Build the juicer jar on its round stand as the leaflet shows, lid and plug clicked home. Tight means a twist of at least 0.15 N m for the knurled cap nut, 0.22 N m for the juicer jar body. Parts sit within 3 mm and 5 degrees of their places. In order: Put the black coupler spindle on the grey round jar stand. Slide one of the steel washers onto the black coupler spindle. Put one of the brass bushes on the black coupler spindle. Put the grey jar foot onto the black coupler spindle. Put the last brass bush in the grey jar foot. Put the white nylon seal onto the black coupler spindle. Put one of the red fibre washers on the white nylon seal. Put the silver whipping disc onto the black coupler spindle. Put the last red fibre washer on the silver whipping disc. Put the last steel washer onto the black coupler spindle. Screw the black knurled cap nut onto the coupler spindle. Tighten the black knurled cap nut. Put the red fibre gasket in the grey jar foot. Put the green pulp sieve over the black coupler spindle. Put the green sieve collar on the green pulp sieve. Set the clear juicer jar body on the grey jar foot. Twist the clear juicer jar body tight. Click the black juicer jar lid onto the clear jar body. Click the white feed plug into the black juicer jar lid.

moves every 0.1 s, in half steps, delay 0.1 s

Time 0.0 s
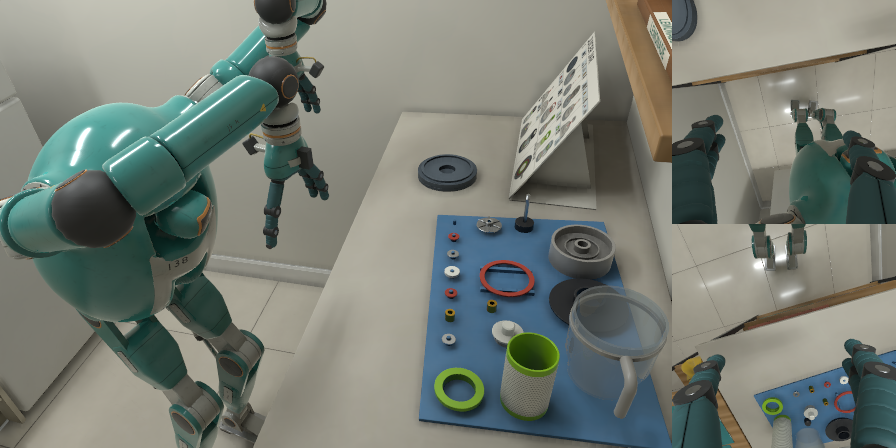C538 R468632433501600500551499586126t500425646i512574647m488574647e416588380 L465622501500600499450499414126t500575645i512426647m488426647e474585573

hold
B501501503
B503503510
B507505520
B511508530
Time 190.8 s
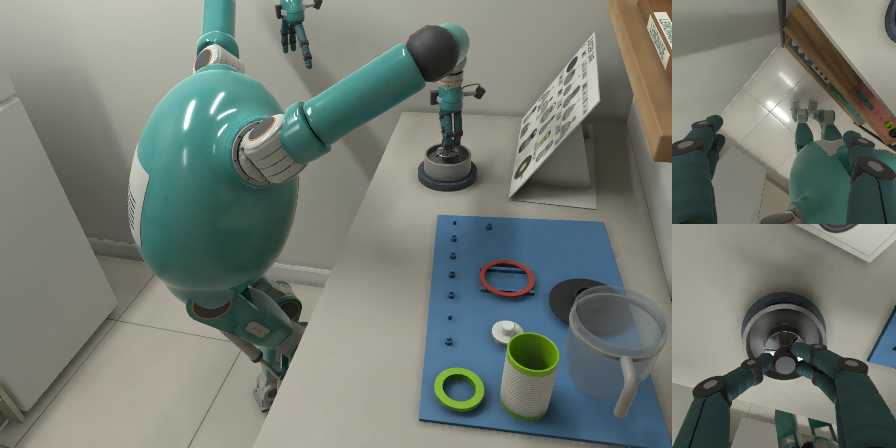C538 R553666545501600500509500400020t500480644i512516645m488520646e532586477 L463622600501600500539499408126t500575645i512426647m488426647e411585650

Rt500494500i500509500m500506500
Rt500494501i500509501m500504501
Rt500497501i500505501
R500488500t500491501i500510501m500509501
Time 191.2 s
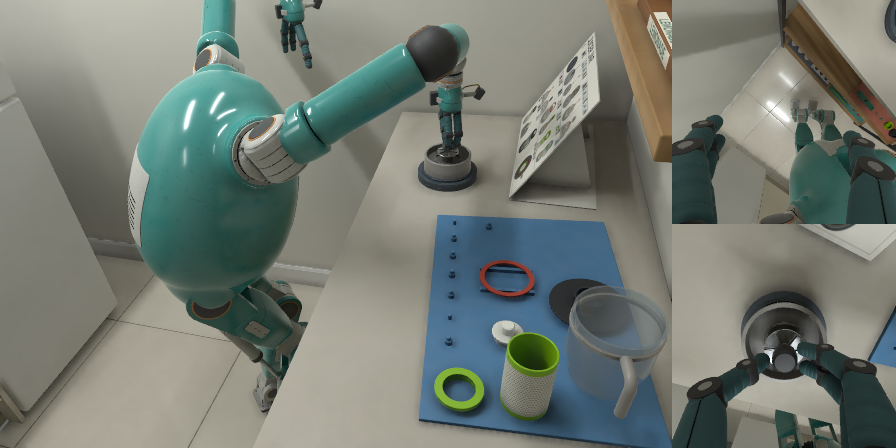C538 R553666545500600500508500400032t500475645i512524646m488525646e532586477 L463622600501600500539499408126t500575645i512426647m488426647e411585650

R499472498t500483500i500517500m500517500
R503464473500490500500t500476500i500523500m500523500
R508466436501478502500i500518500m500518499
R511478409501470502500e493494413
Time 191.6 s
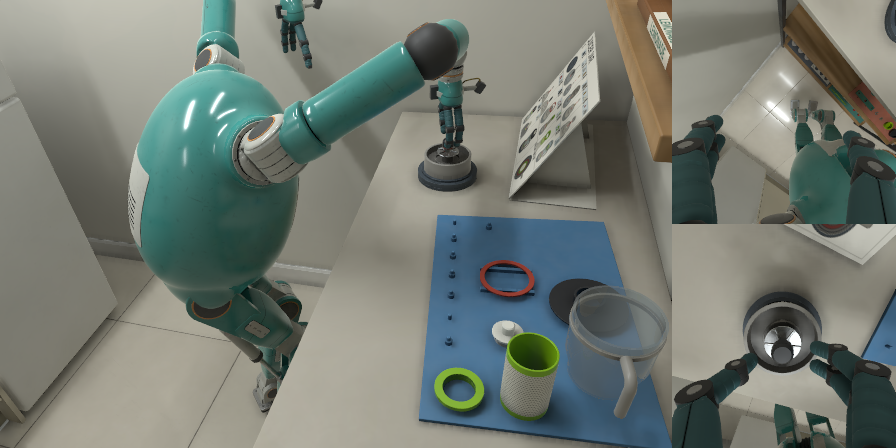C538 R553661543501600500511500401065t500458646i512540647m488540647e531584474 L463622601501600500539499408126t500575645i512426647m488426647e411585650

R512490399500466500500e488496409
R511498397498462501500
R511504397498462501500
R513508396500462500500
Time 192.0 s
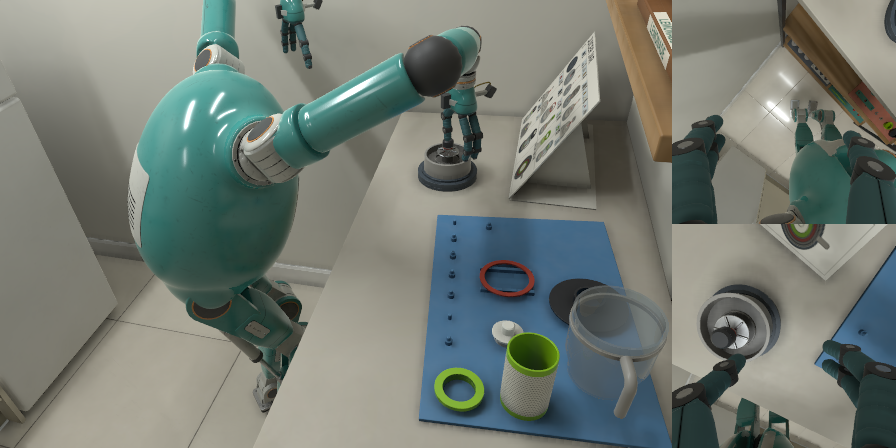C538 R556658522500600500536500407085t500448645i512550647m488551646e529584453 L463622600501600500539499408126t500575645i512426647m488426647e411585650

R513510396501464502500
R512512394499464503500e469522417
R513514396498462501500e466520425
R511516397500462500500e463524428
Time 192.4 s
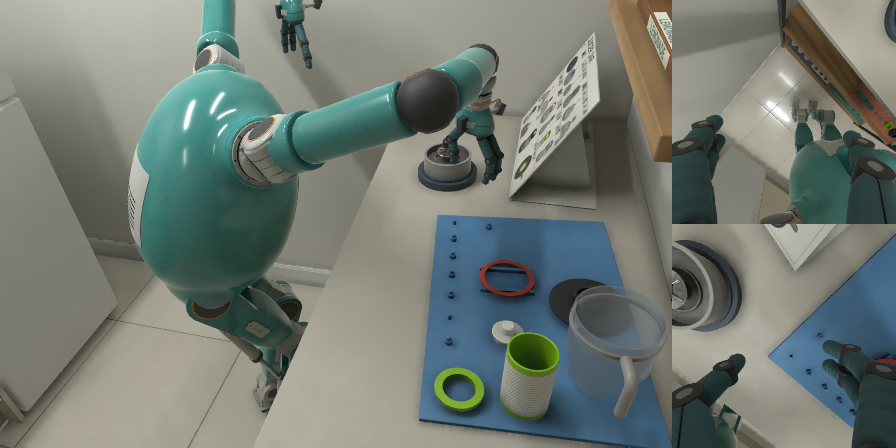C538 R559660499500600501561501420085t500448645i512550647m488551646e523589434 L463622600501600500539499408126t500575645i512426647m488426647e411585650

R511518397500462500500
R513520396498464501500
R513522398498464501500
R512524399500462500500
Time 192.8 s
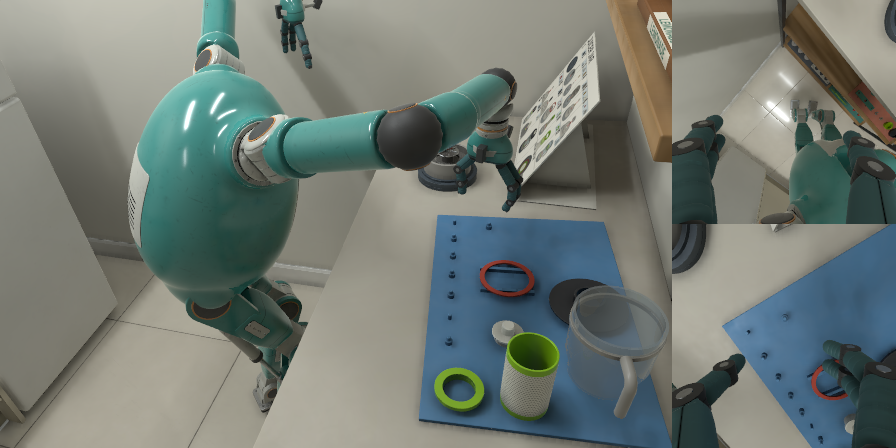C538 R561663476500600500580500441085t500448645i512550647m488551646e514595418 L463622600501600500539499408126t500575645i512426647m488426647e411585650

R512526399500462500500
R510532401500462500500
R512538405500464500500
R509542423498472501500
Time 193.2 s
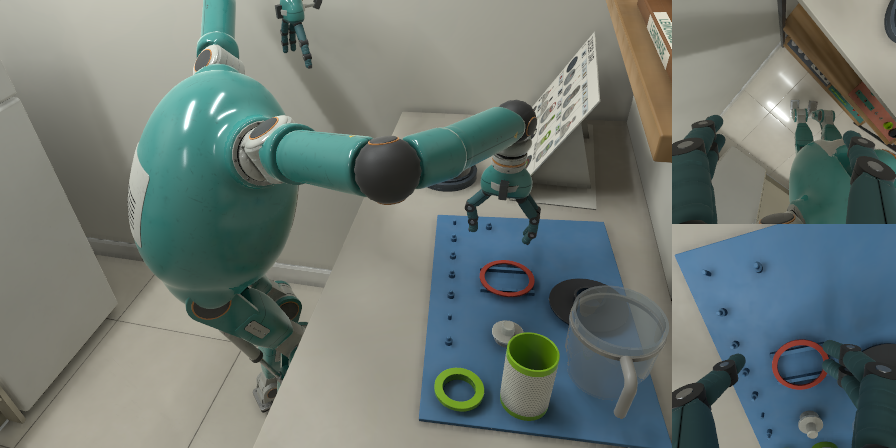C538 R564669454500600501594500466085t500448645i512550647m488551646e505601408 L463622600501600500539499408126t500575645i512426647m488426647e411585650

R505544452498486501500
R503534478
R502520493
R500510500
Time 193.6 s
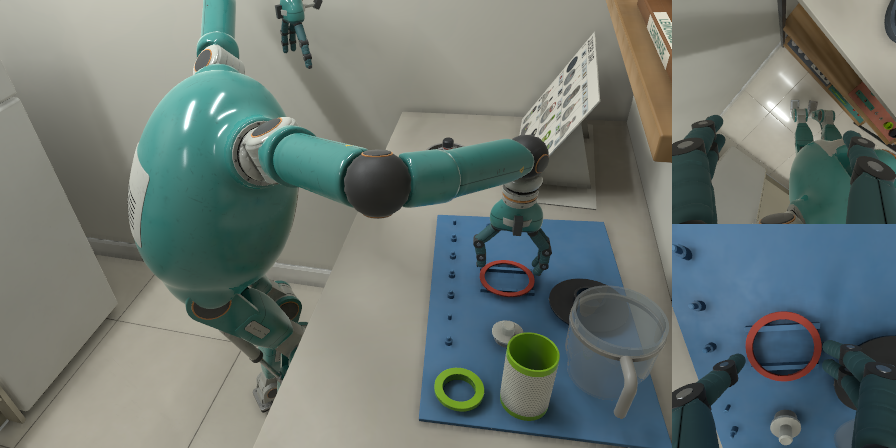C538 R566678442499600500598501478085t500448645i512550647m488551646e502603405 L463622600501600500539499408126t500575645i512426647m488426647e411585650

hold
R500502500
hold
hold
R499508498
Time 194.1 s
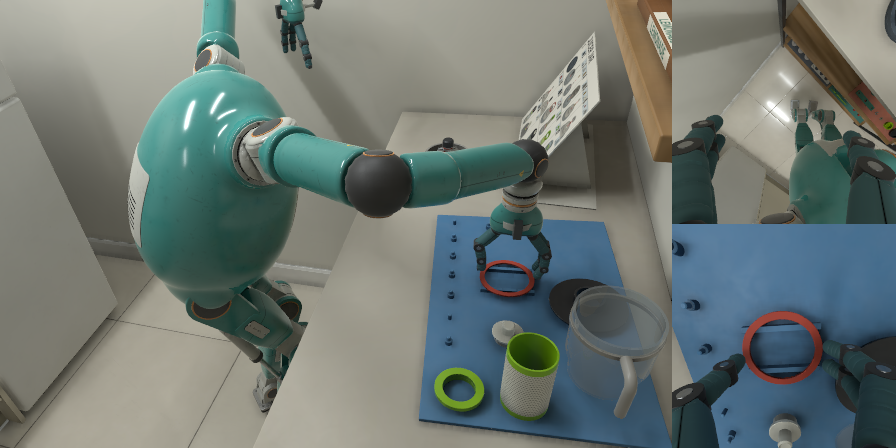C538 R566680442500600500598500478085t500448645i512550647m488551646e503604405 L463622600501600500539499408126t500575645i512426647m488426647e411585650

R499518498
R499520498
R499516498
hold
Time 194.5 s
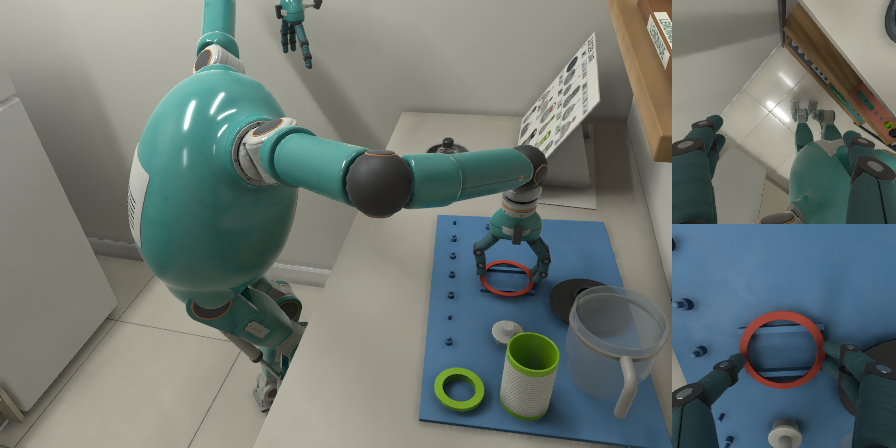C538 R565683441500600500598500478085t500448645i512550647m488551646e503604405 L463622600501600500539499408126t500575645i512426647m488426647e411585650

R500504500
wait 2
Rt500507500m500499500
Rt500506500i500498500m500497500
Rt500508500i500495500m500494500
hold
Rt500507500
Rt500508500i500495500m500495501
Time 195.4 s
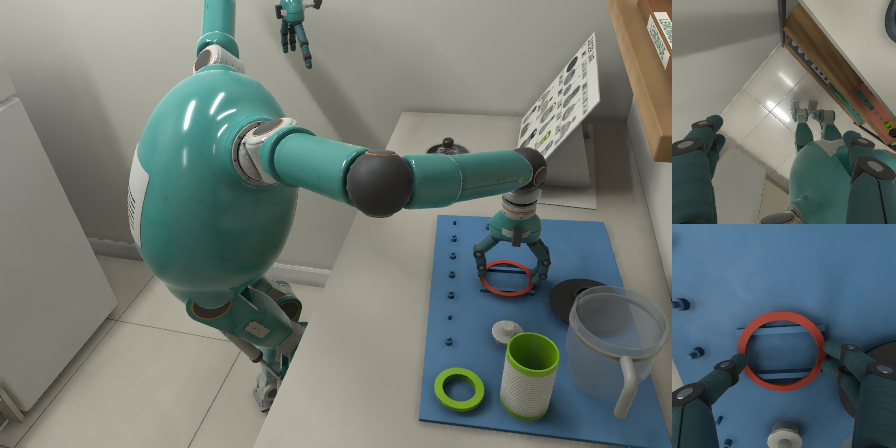C538 R566683441500600500598500478081t500451645i512550646m488549646e503604405 L463622600501600500539499408126t500575645i512426647m488426647e411585650

Rt500509500i500494501m500494501
R500500500
R500488500t500510500i500493501m500493501
R499472504500498500500t500510500i500493500m500493500
R498452532500488500500
R494444563500476500500t500510500i500493500
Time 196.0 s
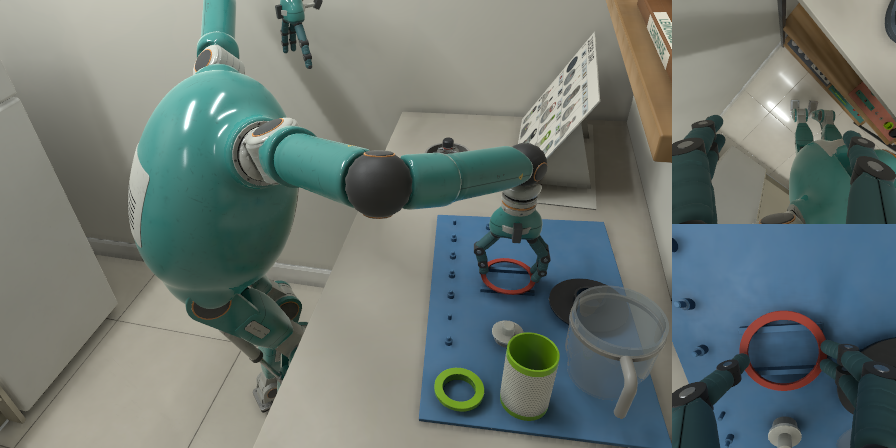C538 R565680442500600500598500479078t500453646i512548647m488548647e502604405 L463622600501600500539499408126t500575645i512426647m488426647e411585650

R490446586501468502500e526478525
R489454597501464502500e536472536
R491460603500464500500
R488466601500464500500
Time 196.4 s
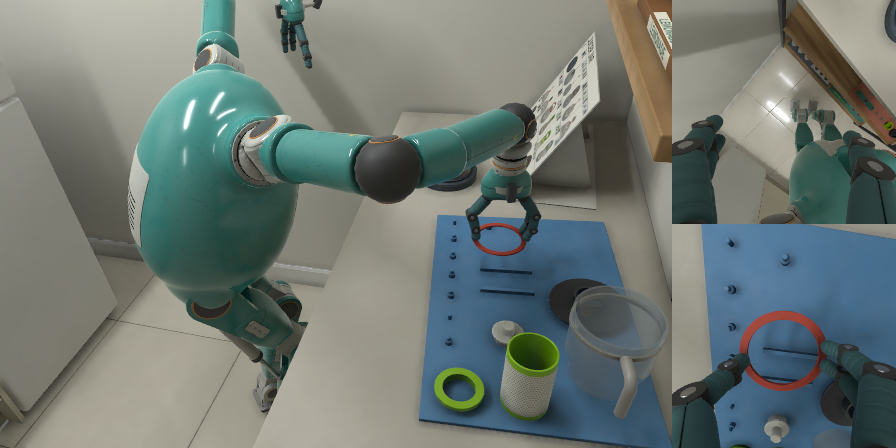C538 R564668459500600500600500501078t500453646i512548647m488548647e508599410 L463622600501600500539499408126t500575645i512426647m488426647e411584650

R489466603500464500500
R490468605501464502500
R488470606503464501500e540468567
R488474606502464499500
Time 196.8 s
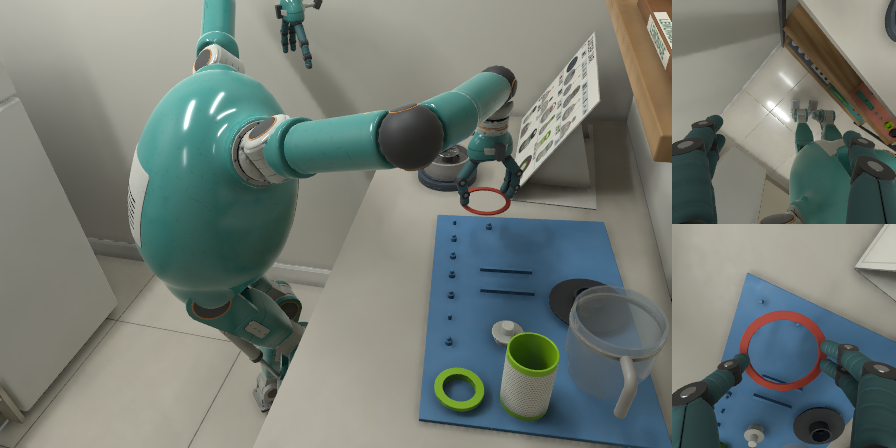C538 R560660485500600499595500532078t500453646i512548647m488548647e519592426 L463622600501600500539499408126t500575645i512426647m488426647e411585650

R488474606502464499500
R488476606501464502500
R490480607500464500500
R490482607502464499500e526482588
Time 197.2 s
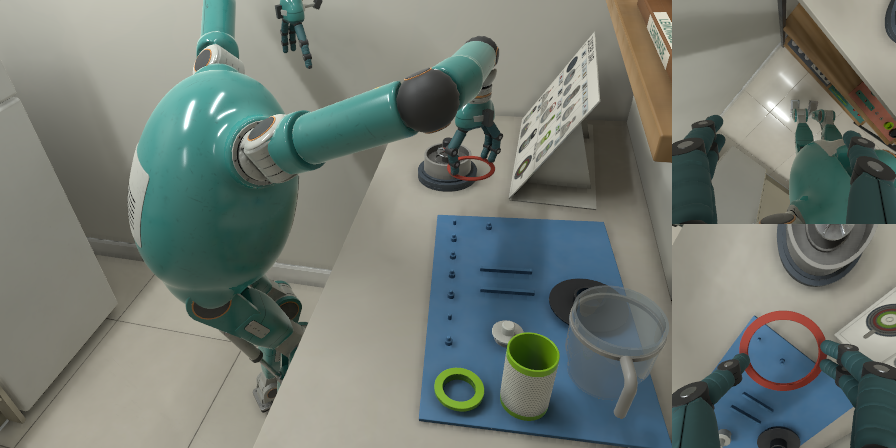C538 R558655505500600500584500554078t500453646i512548647m488548647e525588438 L463622600501600500539499408126t500575645i512426647m488426647e411585650

R489484608502464499500e521484590
R487486608500464500500e520494595
R489494608500464500500e516500596
R490504601502466499500e511504592
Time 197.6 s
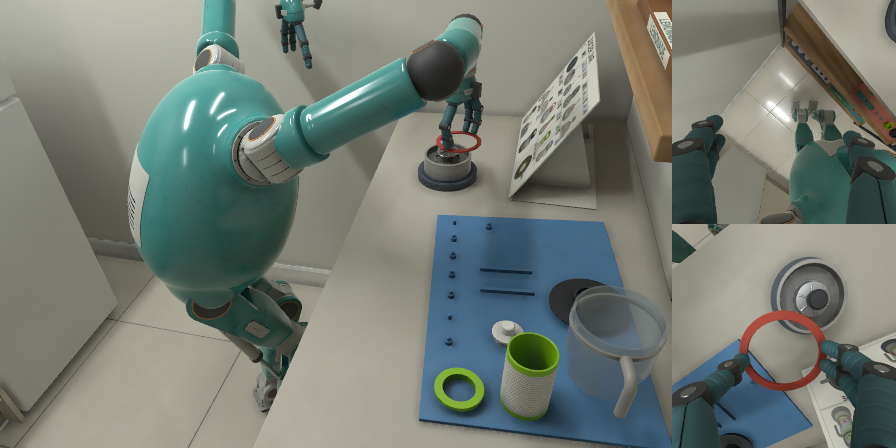C538 R555652532500600499564501577078t500453646i512548647m488548647e531585464 L463622600501600500539499408126t500575645i512426647m488426647e411584650

R491522573502480499500
R495536540
R499526515502498499500
R501516502
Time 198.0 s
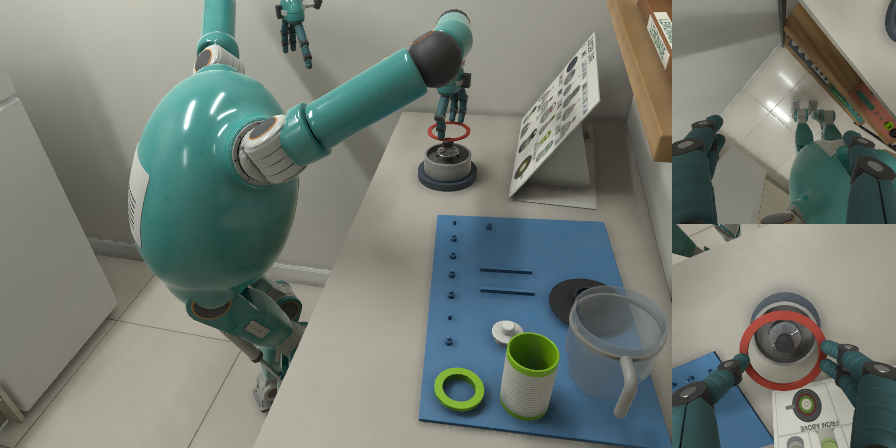C538 R553656545500600500554500584078t500453646i512548647m488548647e533588474 L463622601501600500539499408126t500575645i512426647m488426647e411585650

R500508500
hold
hold
hold
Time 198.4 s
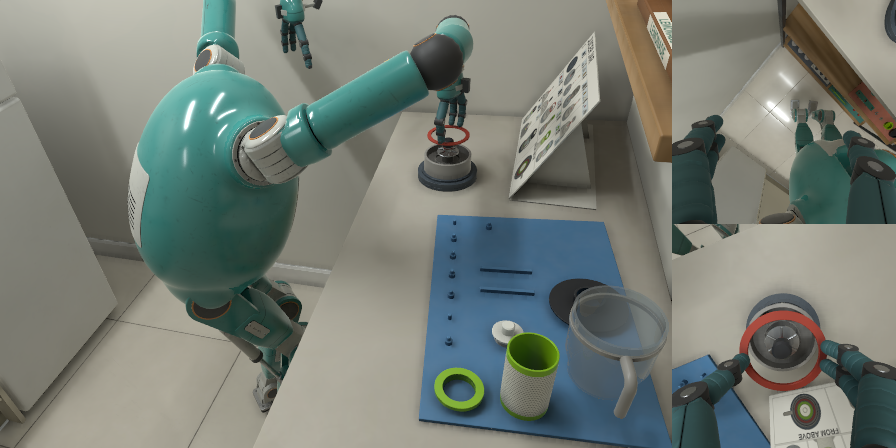C538 R553658546500600500553500585078t500453646i512548647m488548647e533589474 L463622600501600500539499408126t500575645i512426647m488426647e411585650

R499516498
R499534496
R499546496502500499500
R501548497
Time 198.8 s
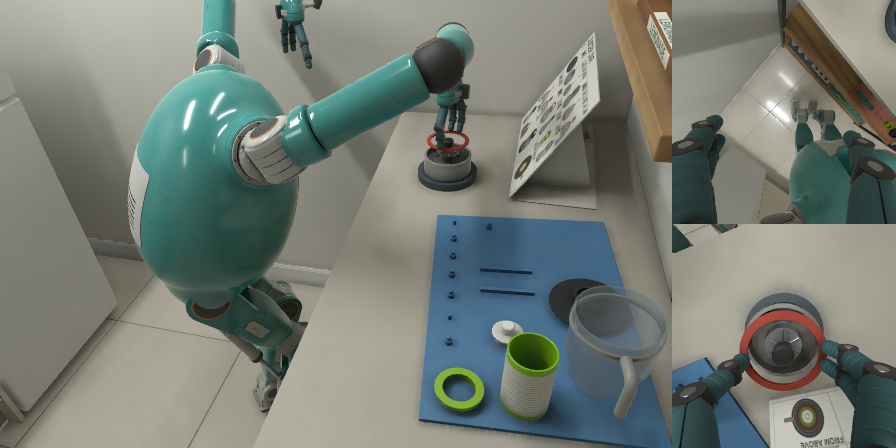C538 R553663545500600500553500585078t500453646i512548647m488548647e534591474 L463622600501600500539499408126t500575645i512426647m488426647e411585650

R499542498e505510507
R500528500e503506508
R501512502500500500500
R500506500
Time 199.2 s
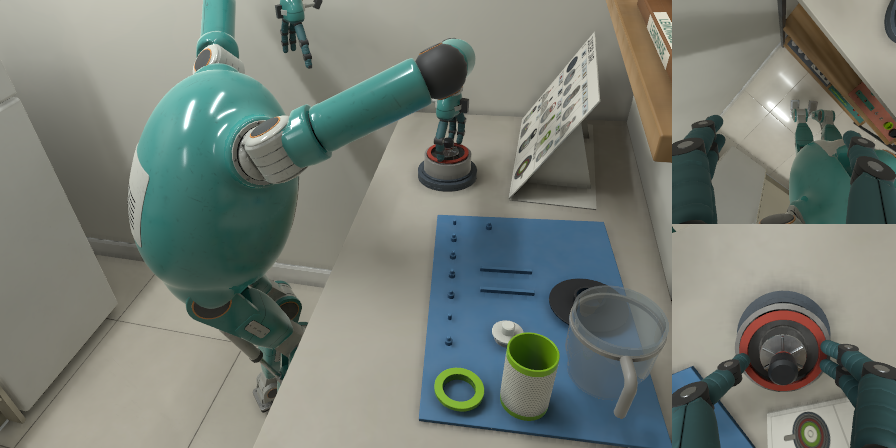C538 R553671545500600501553499585078t500453646i512548647m488548647e535594474 L463622600501600500539499408126t500575645i512426647m488426647e411585650

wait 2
Rt500509499i500494500m500493500
Rt500502500i500499500m500498500
Rt500495500i500503500m500503500
Rt500493500i500505500m500505500
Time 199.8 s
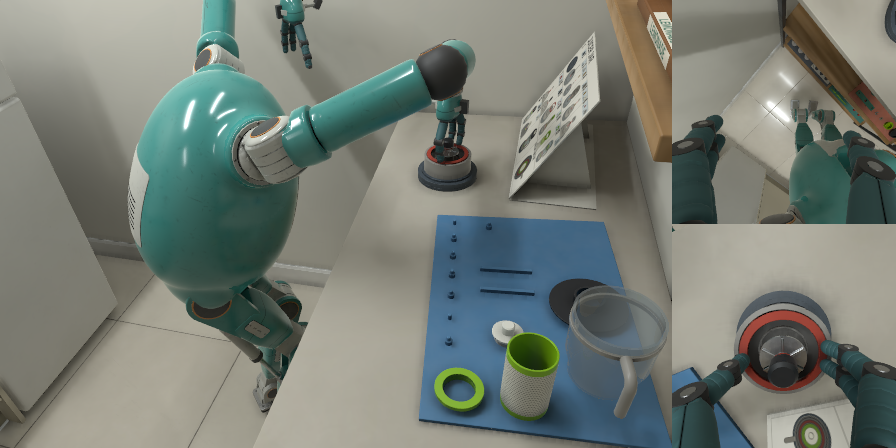C538 R553671545500600501553499585078t500453646i512548647m488548647e535594474 L463622600501600500539499408126t500575645i512426647m488426647e411585650

Rt500493500
hold
hold
hold
hold
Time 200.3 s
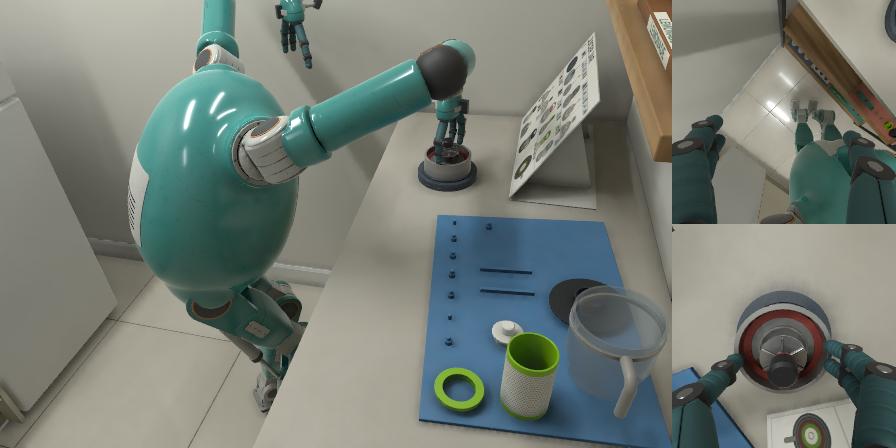C538 R553671545500600501553499585090t500446646i512553647m488553647e535594474 L463622600501600500539499408126t500575645i512426647m488426647e411585650

hold
R500482500t500503500i500498500m500498500
R501464496t500507500i500497500m500496500
R500452468t500502500i500498500m500498500
R499450437t500507500i500495500m500495500
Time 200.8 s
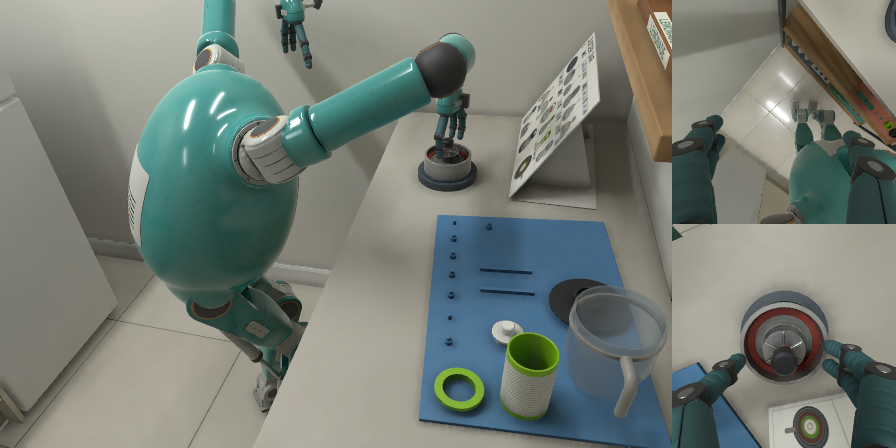C538 R553666544500600501553499585083t500450646i512551647m488550647e535592473 L463622600501600500539499408126t500575645i512426647m488426647e411585650

R500458409t500499500i500499500m500500499e483476413
R500470396t500504500i500496500m500495500e477482404
R499476392t500497500i500502500m500502500e474494401
R501480392t500497499e470502400
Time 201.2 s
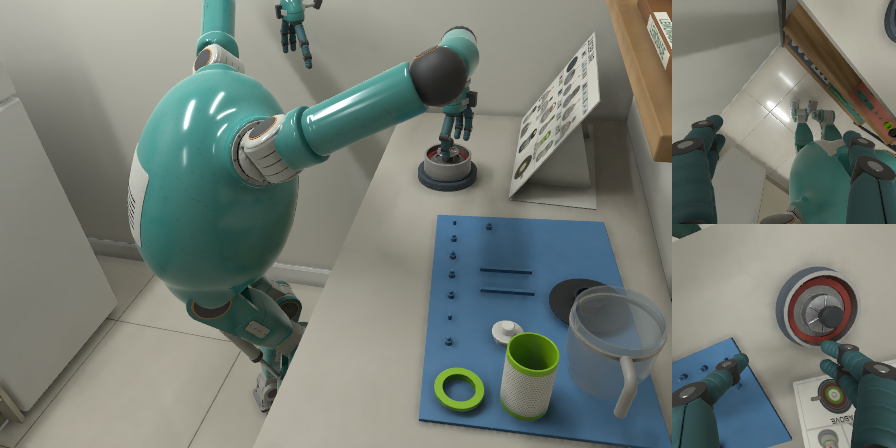C538 R553657524501600501553499585078t500452646i512548647m488547647e531588456 L463622600501600500539499408126t500575645i512426647m488426647e411585650

R502482389e465506404
R500482390e460510408
R498486391499498503500e455516412
R500486390e452522417
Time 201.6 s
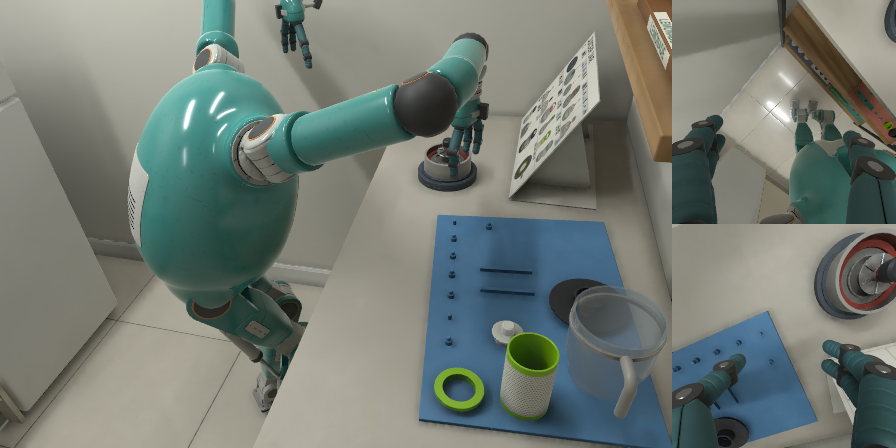C538 R553653500501600501553498585084t500449645i512550647m488550647e523589434 L463622600501600500539499408126t500575645i512426647m488426647e411585650

R500486390e449526420
R500488390e445526428
R500490390e444528435
R500490390
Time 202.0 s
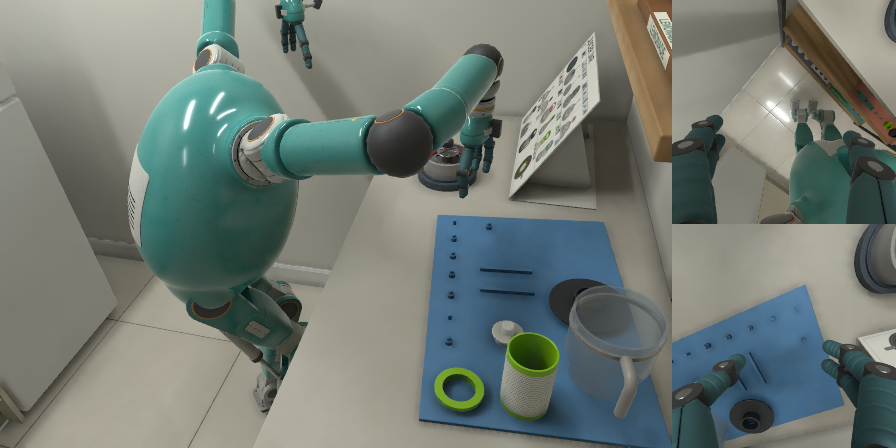C538 R553651475500600501552499585084t500449645i512550647m488550647e511594416 L463623600501600500539499408126t500575645i512426647m488426647e411585650

R502490389
R500492390498498501500
R501492392
R500494390
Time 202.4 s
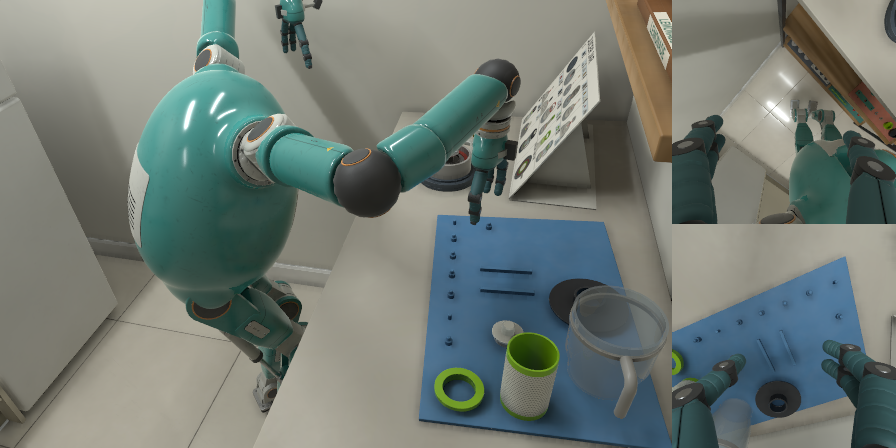C538 R554648448500600501551499586084t500449645i512550647m488550647e496603401 L463622600501600500539499408126t500575645i512426647m488426647e411585650

R502494389
R500494390
R500494390e466522482
R501496387e469522485
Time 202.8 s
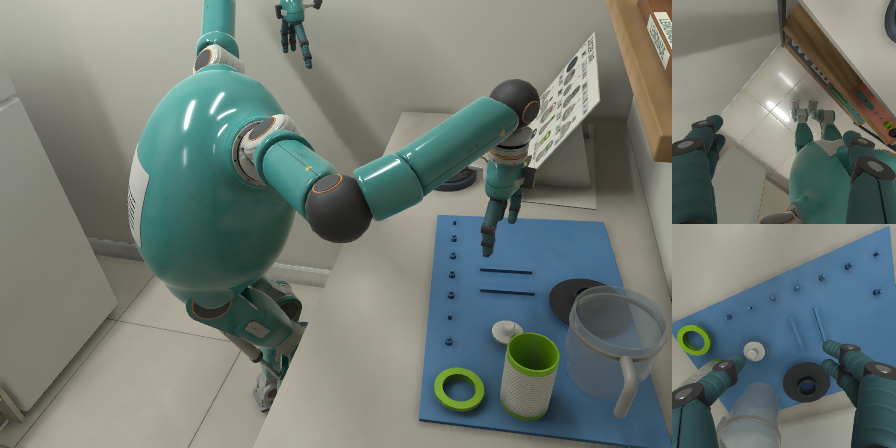C538 R554647426500600501552499586084t500449645i512550647m488550647e489607397 L463622600501600500539499408126t500575645i512426647m488426647e411585650

R502498389e475514490
R500500390498498501500e483506493
R500500390e486496496
R500504390
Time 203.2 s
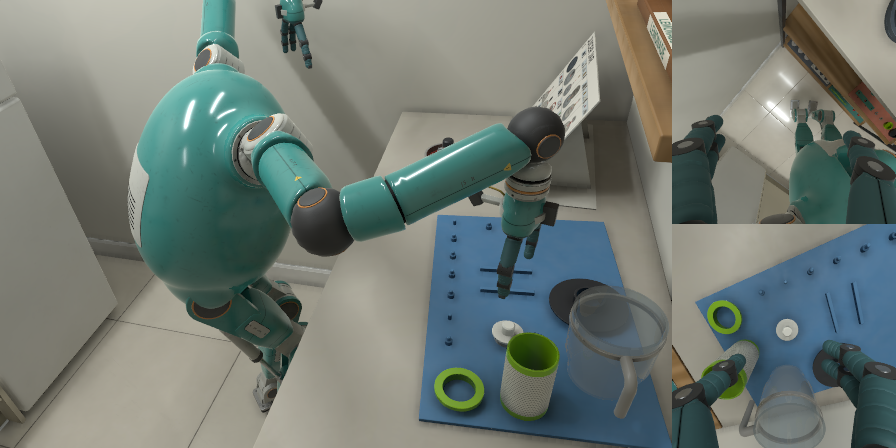C538 R554647402500600501551499586084t500449645i512550647m488550647e483610395 L463622600501600500539499408126t500575645i512426647m488426647e411585650

R500508390
R503514398
R502524421
R502530451
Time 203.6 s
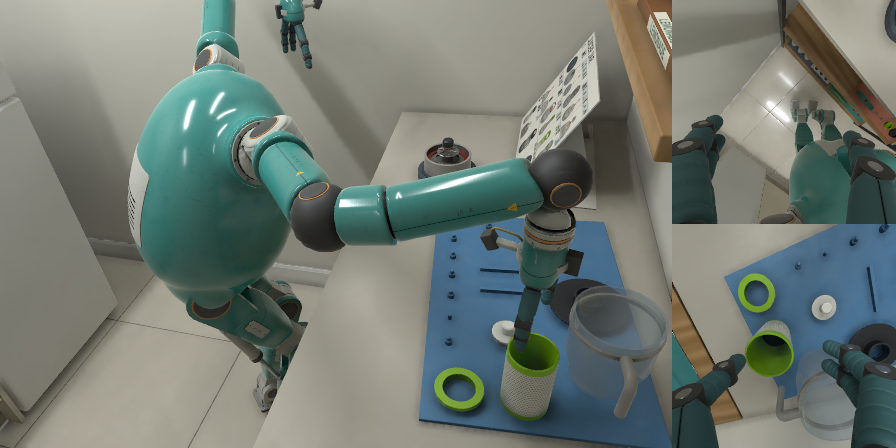C538 R554650377500600501551499586084t500449645i512550647m488550647e484608395 L463622600501600500539499408126t500575645i512426647m488426647e411585650

R501524478
R500514494
R500508500
hold
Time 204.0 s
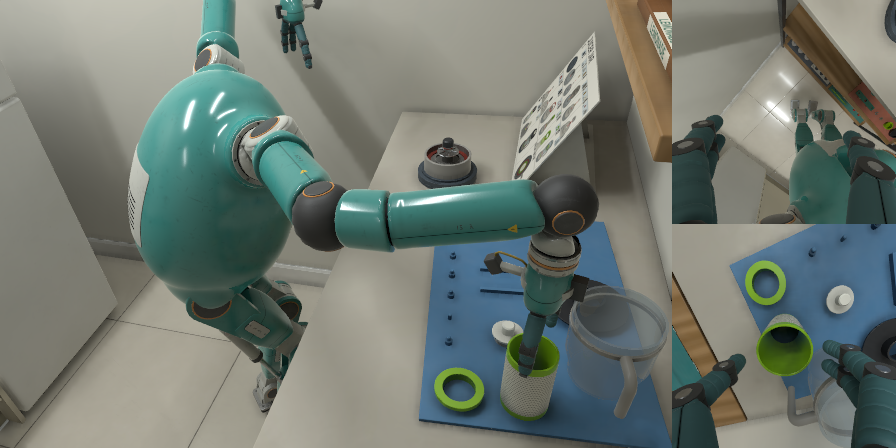C538 R554654374500600500551500586084t500449645i512550647m488550647e484609395 L463622600501600500539499408126t500575645i512426647m488426647e411585650

hold
hold
R500514500
R500528500
R500530500
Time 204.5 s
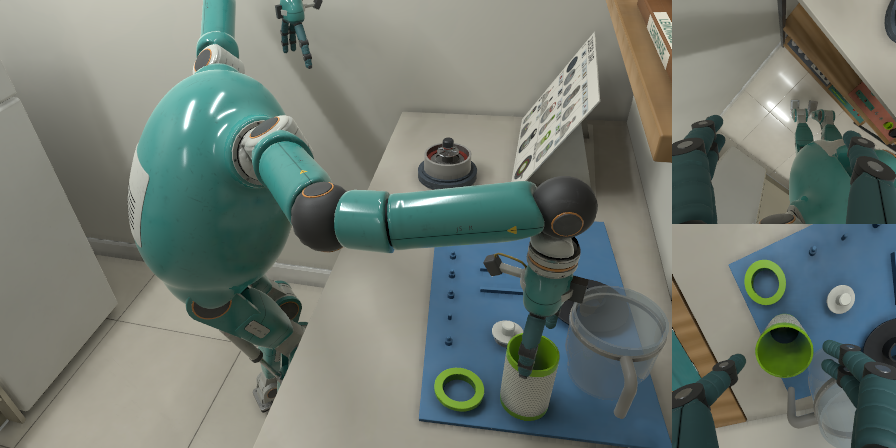C538 R554656374500600500551500586084t500449645i512550647m488550647e483609395 L463622600501600500539499408126t500575645i512426647m488426647e411585650

R500524500
R500512500
hold
hold
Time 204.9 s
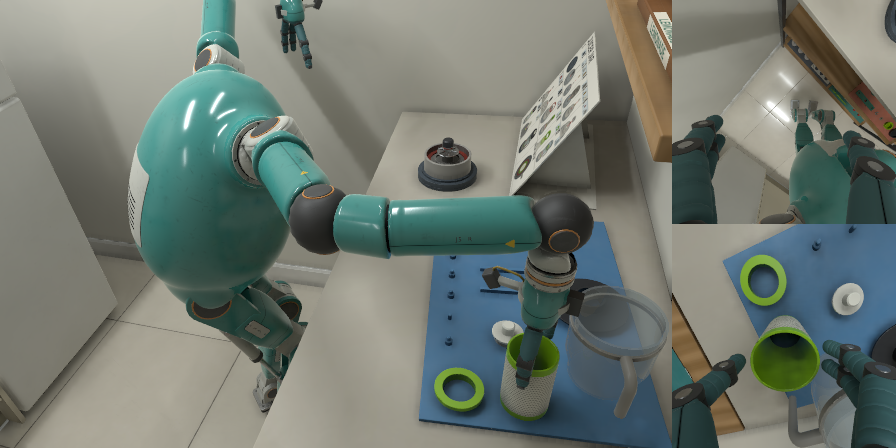C538 R554660374500600500551500586084t500449645i512550647m488550647e483609395 L463622600501600500539499408126t500575645i512426647m488426647e411585650

Rt500506500i500497499m500496500
Rt500507500i500496499m500495500
Rt500505500i500495500m500495500
Ri500494500m500495500
Rm500495500
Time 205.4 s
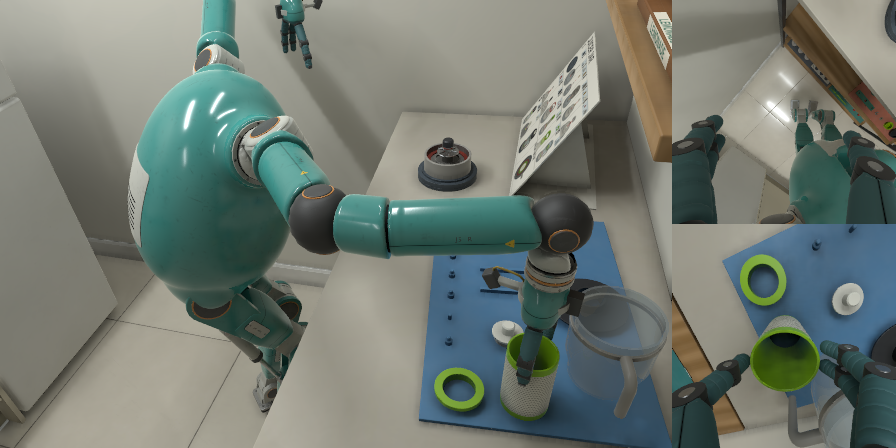C538 R554660374500600500551500586073t500455645i512546646m488545647e483609395 L463622600501600500539499408126t500575645i512426647m488426647e411585650

Rt500501500i500495500m500495500
Rt500505500i500495500m500495500
Ri500495500m500495500
Rt500501500i500499500m500499500
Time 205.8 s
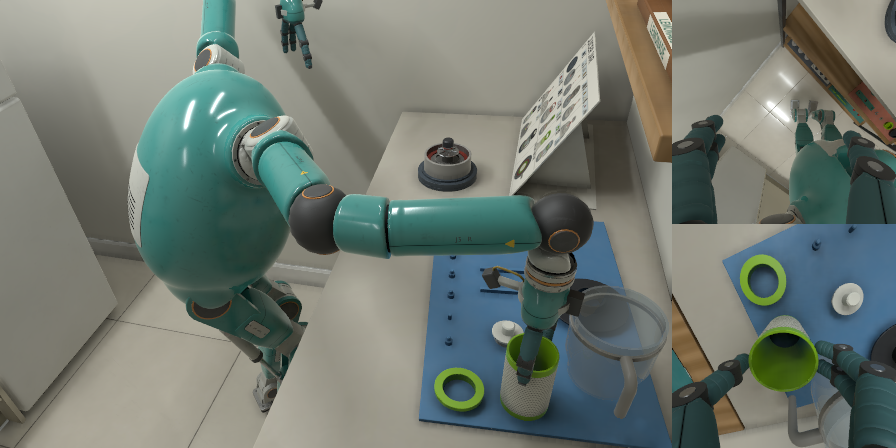C538 R554660374500600500551500586067t500456645i512541646m488541647e483609395 L463622600501600500539499408126t500575645i512426647m488426647e411585650

Rt500509500i500493500m500493500
Rt500518498i500487499m500487499
Rt500524496i500482497m500482497
hold
Rt500524496i500481497m500481497
Rt500524495
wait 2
R500484500
R500468506
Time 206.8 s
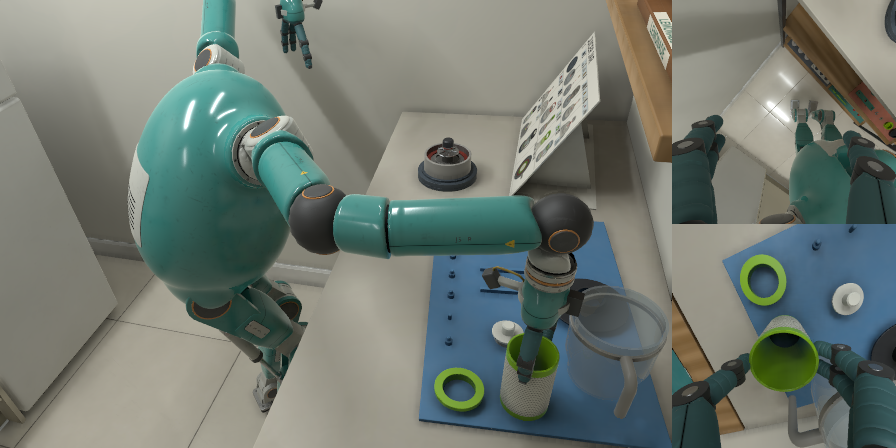C538 R554660374500600500551500586064t500458645i512539646m488539647e483609395 L463622600501600500539499408126t500575645i512426647m488426647e411585650

R501460534
R501456563e495506498
R500458585
R499464596
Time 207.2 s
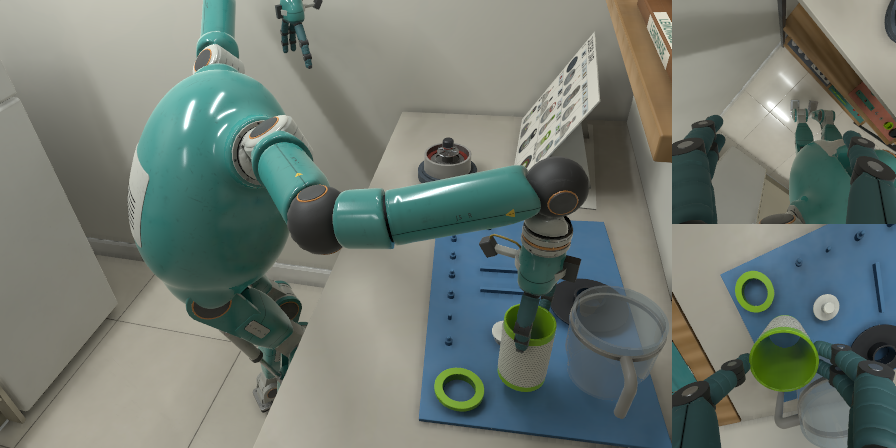C538 R554651384500600500551500586064t500458645i512539646m488539647e482609394 L463622600501600500539499408126t500575645i512426647m488426647e411585650

R499470600
R499474602
R499476602
R502476603
